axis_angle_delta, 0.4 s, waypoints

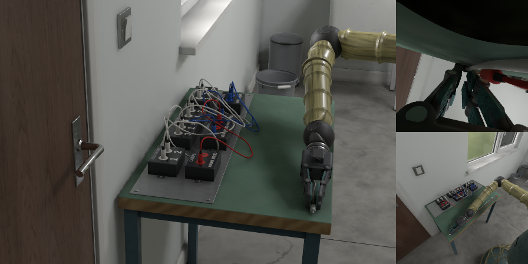R 622 197 30, 13 94 -31, -99 13 -1, 12. Camera 845 1581 802, 5 -91 -40, -100 -6 2

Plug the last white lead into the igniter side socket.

position: -0.1 0.1 0.9; rotation: -0.97 0.25 0.04 0.1; gripper: 0.0
